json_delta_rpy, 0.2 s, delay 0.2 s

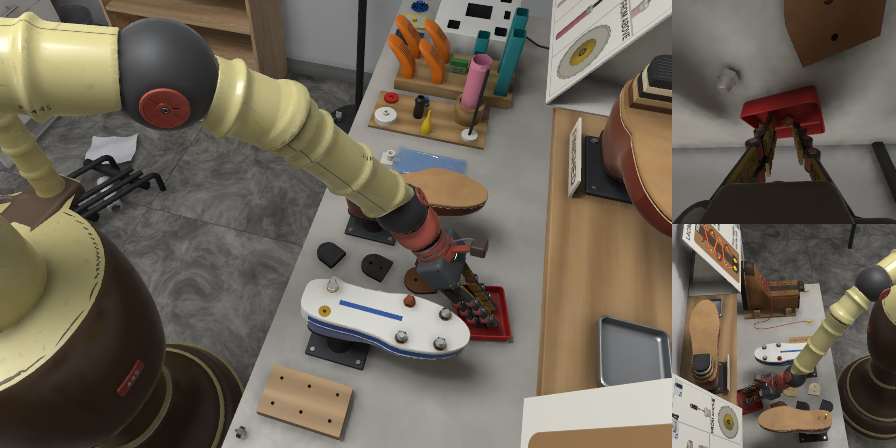R 729 357 36, 67 -3 -74, 0 100 -5, 26. Camera 634 -109 854, -23 54 -81, 92 39 -1

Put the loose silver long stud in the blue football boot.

{"arm": {"position": {"x": -7.1, "y": -4.4, "z": 24.7}, "rotation": {"roll": 2.6, "pitch": 3.7, "yaw": -3.9}, "grip": 0.23}}
